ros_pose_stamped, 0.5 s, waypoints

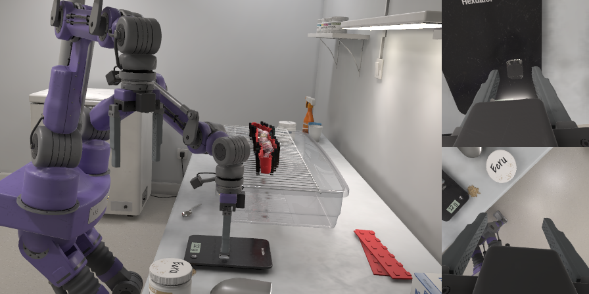R 232 -534 313, 0 0 -100, -74 -67 0, 80. L 421 -340 55, 0 0 -100, 0 -100 0, 47. Camera 412 -1460 561, -1 97 -23, 100 3 6
right_pose: {position: {x: 0.2317, y: -0.5340, z: 0.3126}, orientation: {x: -0.914, y: 0.405, z: -0.001, w: 0.000}}
right_gripper: {position: 0.0800}
left_pose: {position: {x: 0.4206, y: -0.3404, z: 0.0555}, orientation: {x: 1.000, y: -0.002, z: 0.001, w: 0.001}}
left_gripper: {position: 0.0469}

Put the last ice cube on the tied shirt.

left_pose: {position: {x: 0.4208, y: -0.3404, z: 0.0338}, orientation: {x: 1.000, y: -0.002, z: 0.001, w: 0.001}}
